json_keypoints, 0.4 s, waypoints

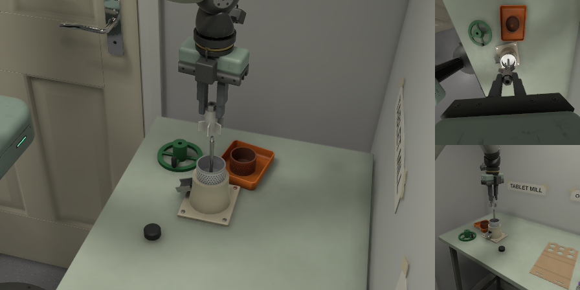R 572 82 229, 0 0 -100, 99 -12 0, 22. Camera 770 -739 806, -17 77 -62, 97 25 4
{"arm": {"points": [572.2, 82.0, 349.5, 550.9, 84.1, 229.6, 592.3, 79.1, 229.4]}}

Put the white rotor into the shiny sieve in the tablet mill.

{"arm": {"points": [575.0, 81.7, 340.6, 564.8, 82.7, 220.6, 585.2, 80.2, 220.6]}}
